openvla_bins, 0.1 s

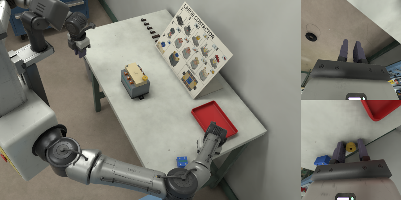R 242 238 1309, -9 58 81, 99 10 4, 36. L -326 -221 1380, -9 58 81, 74 58 -34, 18. Base. Camera 1188, 9 -58 -81

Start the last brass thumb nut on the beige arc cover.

128 128 128 128 128 128 53 128 128 128 128 128 128 48 128 128 128
